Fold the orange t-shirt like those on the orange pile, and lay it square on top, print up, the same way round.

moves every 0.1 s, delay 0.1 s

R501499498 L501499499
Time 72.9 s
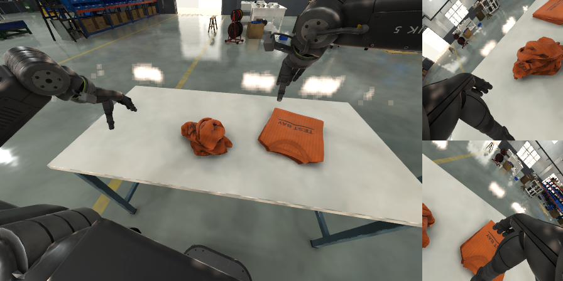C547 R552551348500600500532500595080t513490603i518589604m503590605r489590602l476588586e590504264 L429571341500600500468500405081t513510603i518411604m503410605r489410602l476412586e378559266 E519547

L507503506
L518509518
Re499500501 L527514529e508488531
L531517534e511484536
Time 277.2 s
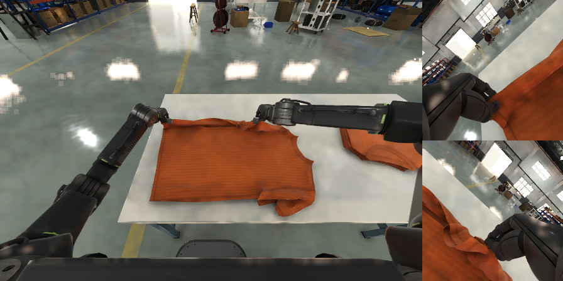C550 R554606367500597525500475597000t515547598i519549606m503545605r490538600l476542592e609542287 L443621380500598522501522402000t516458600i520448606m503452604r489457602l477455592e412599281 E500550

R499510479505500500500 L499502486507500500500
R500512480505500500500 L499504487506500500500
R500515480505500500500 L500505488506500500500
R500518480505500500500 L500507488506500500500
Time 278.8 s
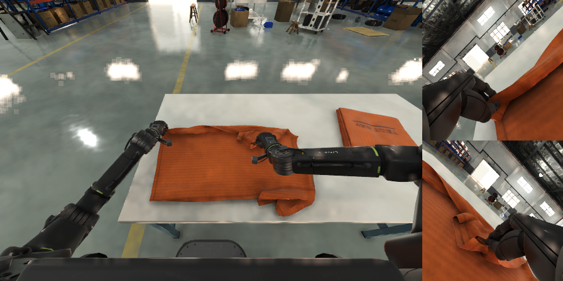C550 R554623348500591542500458591000t514548598i518548606m504545605r490538600l476542592e615557280 L443627369500591542501542409000t516458600i520448606m503452604r489457602l477455592e407609264 E500550

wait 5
R499500498 L498496495503500500500
R498500497 L498493492505500500500
R498500496 L497491489507500500500
R498500495500499501500 L497492489507501500500
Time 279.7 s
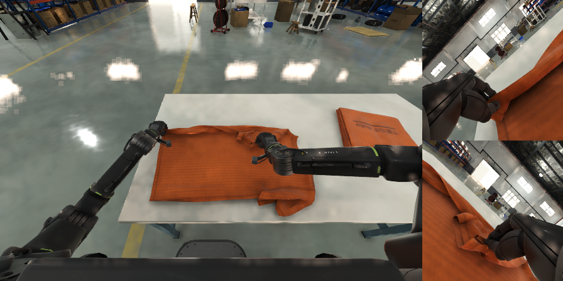C550 R554624348500591542500458591000t514547599i519549606m504544605r490538600l476542592e615558280 L443626368500590544501544410000t516458600i520448606m503452605r489457602l477455592e407609262 E500550

R498501496 L498495487507501500500
R498502496 L498500486506500500500
R498502497 L498503486505500500500
R498502497 L499505485505500500500
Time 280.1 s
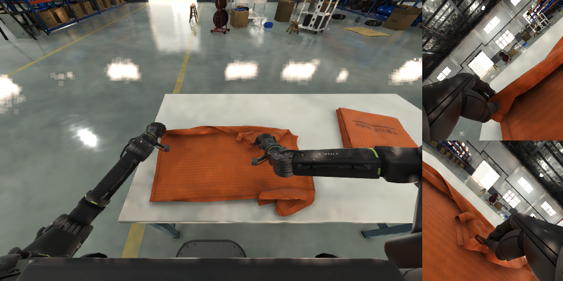C550 R553624346499591542499458591000t514547599i519549606m504544605r490538600l476542592e615558280 L442624364500586552501552414000t516458600i520448606m503452604r489457602l477455592e405610256 E500550

R498502497 L499506485505500500500e499504482
R498502497 L499506485504500500500
L499505490503500500500
hold
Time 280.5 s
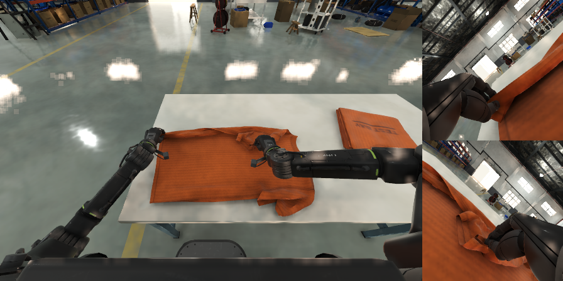C550 R553625346499591542499458591000t514547599i519549606m504544605r490538600l476542592e615559280 L442626359500583556501556417000t516458600i520448606m503452605r489457602l477455592e405612250 E500550

hold
R500500499
hold
L500499498
hold
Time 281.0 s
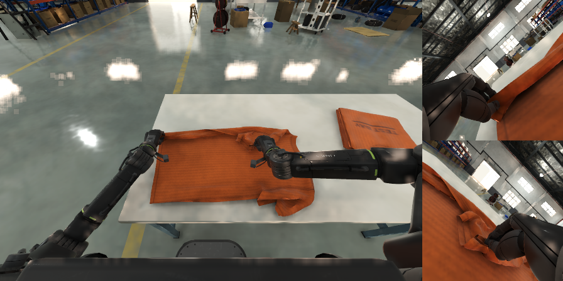C550 R552626346499591542499458591000t514547599i519549606m504544605r490538600l476542592e615559281 L442627358500582557501557418000t516458600i520448606m503452605r489457602l477455592e405613248 E500550

hold
hold
L499499500
L499495506497500500500
L499490511494500500500
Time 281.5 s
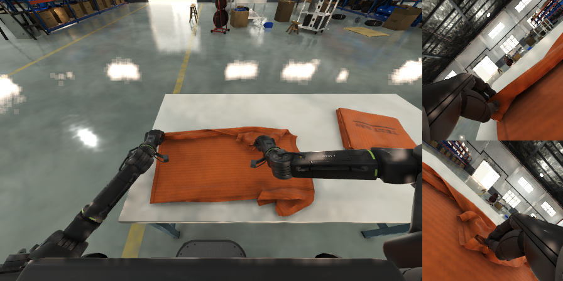C550 R552626346499591542499458591000t514547599i519549606m504544605r490538600l476542592e615559281 L442627358500582557501557418000t516458600i520448606m503452605r489457602l477455592e405613248 E500550

L500487515491500500500
L500486516490500500500
L500485517490500500500
L499485517491500500500
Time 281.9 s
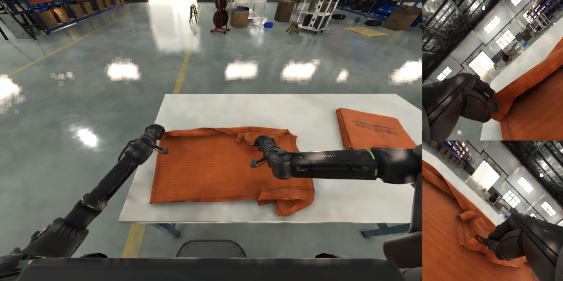C550 R553626346499591542499458591000t514547599i519549606m504544605r490538600l476542592e615559281 L442624363500587550501550413000t516458600i520448606m503452604r489457602l477455592e404609256 E500550

L499487519490500500500
L499489521489500500500
L500490524488500500500
L500491524488500500500
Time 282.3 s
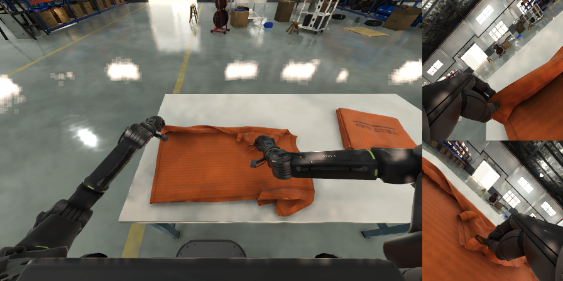C550 R552626345499591542499458591000t514547599i519549606m504544605r490538600l476542592e615559281 L441620369500592538501538408000t516458600i520448606m503452604r489457602l477455592e404604267 E500550

L500491524488500500500
L500492521489500500500
L500497508
L500503494499500500500
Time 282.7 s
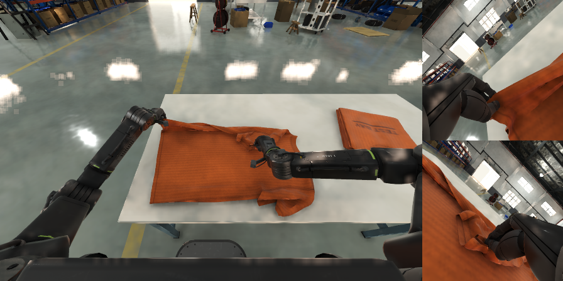C550 R552626345499591542499458591000t514547599i519549606m504544605r490538600l476542592e615559280 L441617378500597524501524403000t516458600i520448606m503452604r489457602l477455592e409599279 E500550

L500509484503500500500
L499511481505500500500
L500512482504500500500
L499513484503500500500
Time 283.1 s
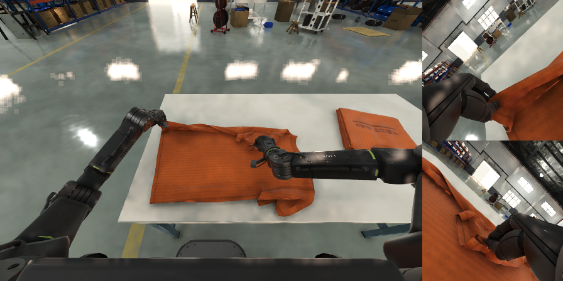C550 R553626345499591542499458591000t514547599i519549606m504544605r490538600l476542592e615559280 L442619375500597525501525403000t516458600i520448606m503453604r489457602l477455592e407600276 E500550

L500513485503500500500
L500514485503500500500
L500513484503500500500
L500513485502500500500
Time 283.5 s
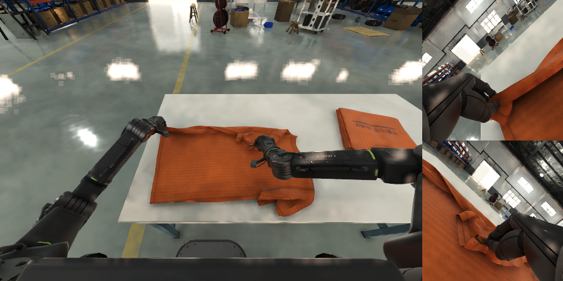C550 R552626345499591542499458591000t514547599i519549606m504544605r490538600l476542592e615559280 L442624369500596529501529404000t516458600i520448606m503453604r489457602l477455592e405604269 E500550

L500508489
Rm500491495
hold
hold
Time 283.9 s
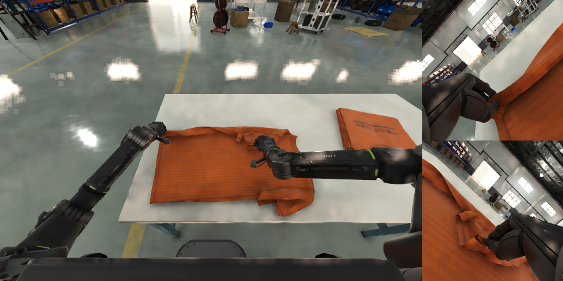C550 R553626345499591542499458591000t514547599i519549606m504544605r490538600l476542592e615559281 L442628366500595531501531405000t516458600i520448606m503452604r489457602l477455592e404605265 E500550

hold
hold
L500500500
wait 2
L500499499501500500500
hold
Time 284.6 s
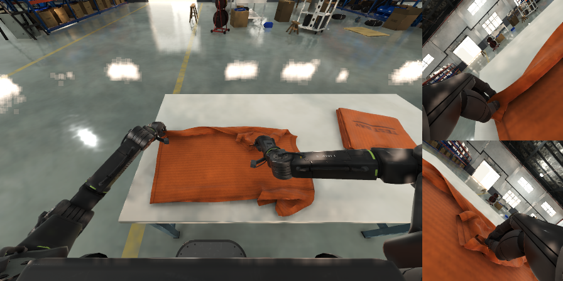C550 R552626345499591542499458591000t514547599i519549606m505544605r490538600l476542592e615559280 L442628366500595530501530405000t516458600i520448606m503453604r489457602l477455592e405605265 E500550

L499499499
hold
R500499497t503517489i498478490m499492496r500501501l500501500 L500500498t501479487i497522490m501508496r500499500l500499500
R500500494501501499500t501503498i498488495m499499498r500507502l498506500 L500501494t499493496i497514495m500503498r500495501l500495500
R500500492t499487504i499498498m500504500r500511502l500509500 L500501491t497510503i499503498m500496500r500492500l499492500
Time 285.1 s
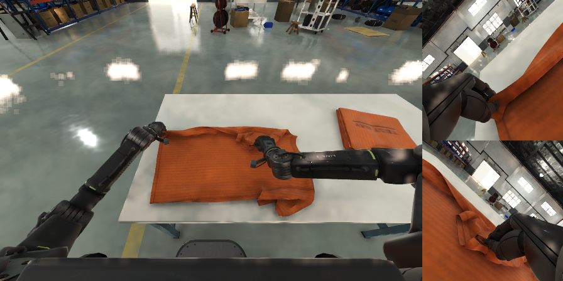C550 R553626345499591542499458591000t513547599i518549606m503544605r490539600l476542592e615559280 L442628366500595531501531405000t515458600i518447606m504453604r489457602l477455592e404606265 E500550

R499500492500501499500t499475506i500509500m501513501r500513501l500514500 L499501490t497520504i500496499m500491501r500489500l500488500
R499500493499500500500t499478506i500501499m501507501r500507501l501506500 L499501491t497518504i500499499m500494501r500493500l501493500e495498496
R500500493t498478504i500506500m500510501r500509501l501507500 L500501492t498518502i500492500m500491500r500491500l501491500
R500500494499500500500t500493501i500501500m500503500r500504500 L500501492t500506501i500497500m500497500r500496500l500497500
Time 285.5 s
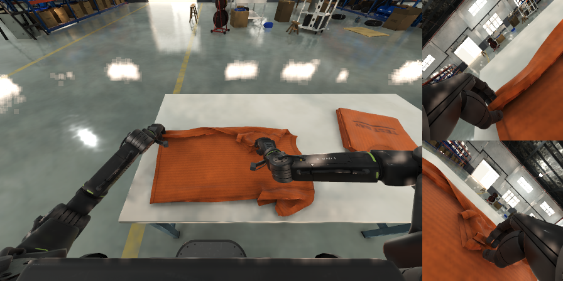C550 R552626343500591542500458591014t513527604i518553606m504553605r490551602l476554592e615560280 L441628363500595531501531405017t512475604i517446605m503445605r489446602l477444592e403606263 E500550

R500500494498500500500t500493500i500507500m500507500r500509500l501508500 L500501492t500507500i500492500m500493500r500492500l500492500
R500500493t500499500i500503500m500502500r500504500l500504500 L500500491t501502500i500496500m500497500r500496500l500496500
R500500492t500494500i500508500m500507500r500508500l500508499 L500500490t500506500i500493500m500493500r500493500l500493500
R500499491499500500500t500493500i500508500m500507500r500507500l500507499 L500500488499500500500
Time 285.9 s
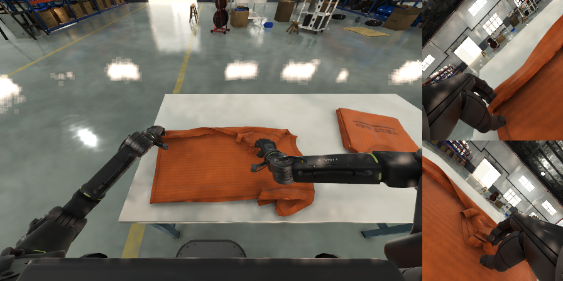C550 R552626341500592540500460592026t512519605i518558606m504559605r490559602l477561592e616560279 L442629360500595531501531405031t512482604i518439605m503439605r489438602l477436592e402606261 E500550

R500499489498500500500t500494500 L501500486t500504500
R500499487497500500500l500503500 L501499484498500500500
R500499486497500500500 L501499482498500500500t500503500
R500497486497500500500e503495497 L501498481498500500500
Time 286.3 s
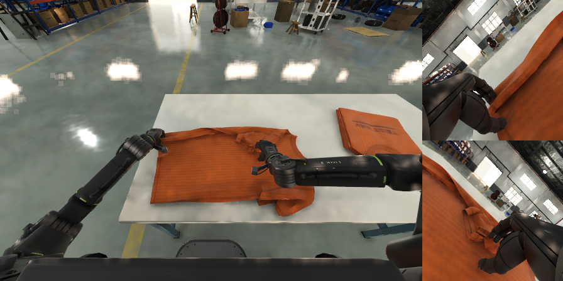C550 R553626337500593538500462593040t512513605i518566606m504565605r490566602l477568591e617560278 L442629355500595530501530405039t512486604i518435605m503434605r489434602l477433592e400606258 E500550

R501495486497500500500 L502496481498500500500
R502491489 L503491483t500502500
R503486492 L504485486t500501500
R506481495 L506479489t501500500
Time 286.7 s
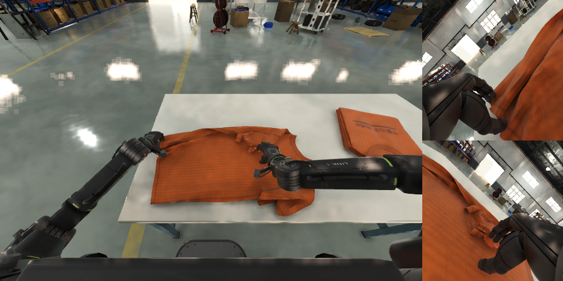C549 R553624333500594535500465594040t512513605i518566606m504566605r490566602l477568592e618558276 L443627349500596528501528404041t512488604i518435605m503434605r489434602l477433592e398605255 E500550

R509477499 L507475492t500499500
R513475503499500500500 L509473496
R517475506498500500500 L511472499
R521476509 L512472502
